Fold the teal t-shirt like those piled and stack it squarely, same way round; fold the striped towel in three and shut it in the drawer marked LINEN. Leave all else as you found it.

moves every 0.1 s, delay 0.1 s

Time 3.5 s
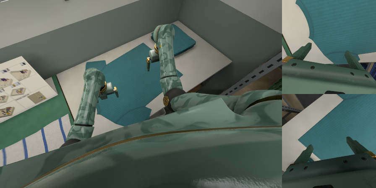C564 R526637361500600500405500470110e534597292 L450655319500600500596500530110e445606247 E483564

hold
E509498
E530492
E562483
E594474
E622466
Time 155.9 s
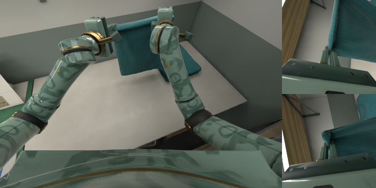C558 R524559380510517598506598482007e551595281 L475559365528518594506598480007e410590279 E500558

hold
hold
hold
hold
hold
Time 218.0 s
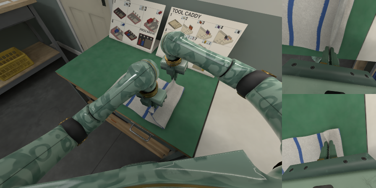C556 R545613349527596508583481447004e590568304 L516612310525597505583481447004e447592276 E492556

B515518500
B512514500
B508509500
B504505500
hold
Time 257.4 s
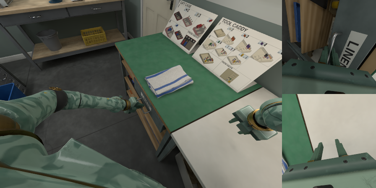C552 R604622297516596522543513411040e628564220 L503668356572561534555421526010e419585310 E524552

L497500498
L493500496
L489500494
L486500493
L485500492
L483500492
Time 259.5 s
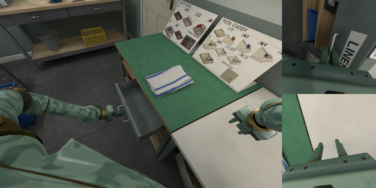C552 R604622297516596522543513411040e628564220 L469668340572561534555421526010e395574301 E524552

L483500491
L484500492
L485501492
L488501493
hold
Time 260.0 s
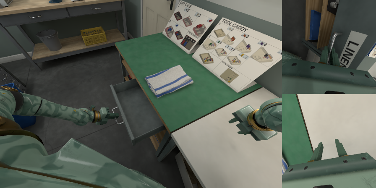C552 R604622297516596522543513411040e628564220 L461668336572561534555421526010e392572299 E524552

L496501497
hold
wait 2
L495501497
L493501496
L492500495
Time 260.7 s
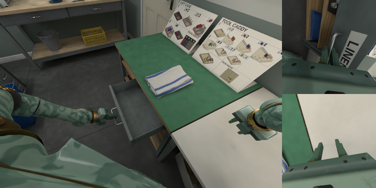C552 R604622297516596522543513411040e627564220 L460668336572561534555421526010e391571299 E524552

L492500495
L493500495
L493500495
L493500495
L492500495
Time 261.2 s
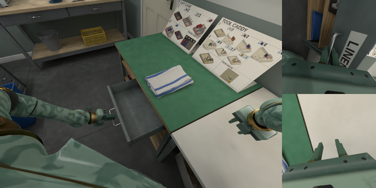C552 R604622297516596522543513411040e628564220 L457668334572561534555421526010e390570298 E524552

L492501495
L492501495
L492501495
L493501495
L493501495
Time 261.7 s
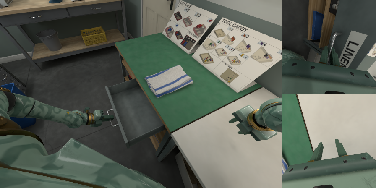C552 R604622297516596522543513411040e628564220 L454668333572561534555421526010e389570298 E524552

L493501495
L492501495
L492501495
L492501495
L492501495
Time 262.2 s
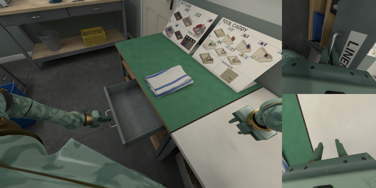C552 R604622297516596522543513411040e628564220 L451668332572561534555421526010e388569297 E524552

L492501495
L492501495
L493501495
L493501495
L492501495
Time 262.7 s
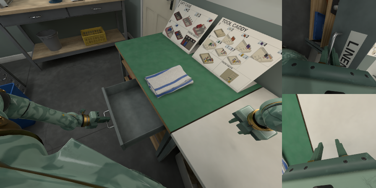C552 R604622297516596522543513411040e628564220 L449668331572561534555421526010e387568296 E524552

L492501495
L492501495
L492501495
L492501495
L492501495
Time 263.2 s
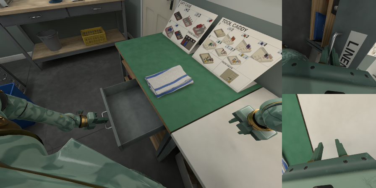C552 R604622297516596522543513411040e628564220 L446668329572561534555421526010e386567296 E524552

L492501495
L492501495
L493501495
L493501495
L492501495
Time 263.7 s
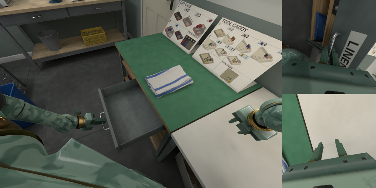C552 R604622297516596522543513411040e628564220 L443668328572561534555421526010e385567295 E524552

L492501495
L492501495
L492501495
L492501495
L492501495
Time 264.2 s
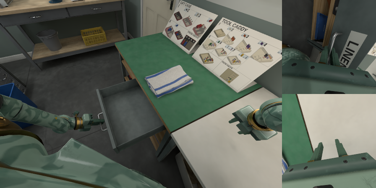C552 R604622297516596522543513411040e628564220 L440668327572561534555421526010e384566294 E524552

L492501495
L492501495
L492501495
L492501495
L492501495
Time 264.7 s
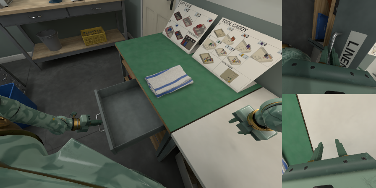C552 R604622297516596522543513411040e628564220 L437668325572561534555421526010e384565294 E524552

L492501495
L492501495
L493501495
L493501495
L492501495
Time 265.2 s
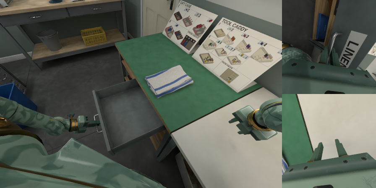C552 R604622297516596522543513411040e628564220 L435668324572561534555421526010e383565293 E524552

L492501495
L492501495
L492501495
L492501495
L492501495
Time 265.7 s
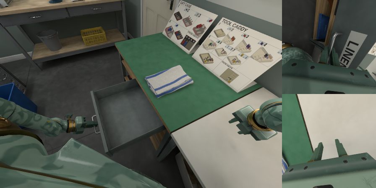C552 R604622297516596522543513411040e628564220 L432668323572561534555420526010e383564293 E524552

L492501495
L492501495
L493501495
L492501495
L492501495
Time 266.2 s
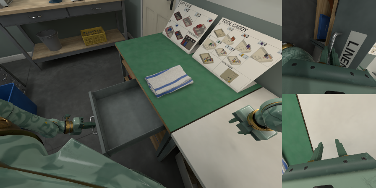C552 R604622297516596522543513411040e628564220 L429668321572561534555420526010e382564292 E524552

L492501495
L493501495
hold
hold
hold
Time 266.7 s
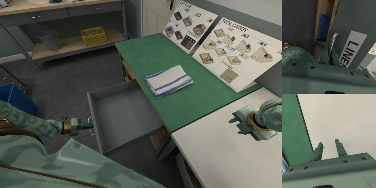C552 R604622297516596522543513411040e628564220 L427668320572561534555421526010e382564292 E524552

L500500500500500500500
hold
hold
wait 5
L500500500500500500520
hold
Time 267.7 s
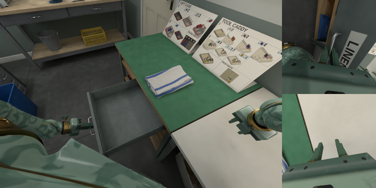C552 R604621297516596522543513411040e628564221 L427668320572561534555421526027e382564292 E524552

hold
hold
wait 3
L497498498
L492495494
L489492493
